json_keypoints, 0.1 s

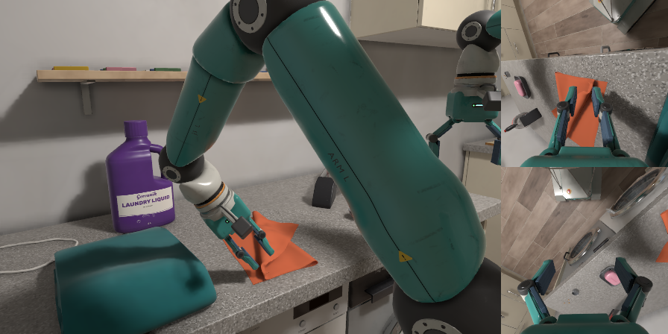R 434 65 212, 0 0 -100, 0 100 0, 96. L 306 440 56, 33 -46 -82, -47 68 -57, 26. Camera -257 321 356, 95 22 -22, 22 -98 -2
{"right": {"points": [433.8, 64.8, 332.4, 433.8, 6.8, 212.4, 433.7, 122.8, 212.4]}, "left": {"points": [266.6, 495.5, 155.3, 295.3, 456.1, 43.2, 317.0, 424.7, 69.3]}}

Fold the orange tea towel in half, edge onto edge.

{"right": {"points": [434.0, 64.7, 332.3, 434.0, 6.7, 212.3, 434.0, 122.7, 212.3]}, "left": {"points": [304.6, 489.1, 186.5, 329.0, 458.5, 70.8, 348.5, 423.1, 93.5]}}
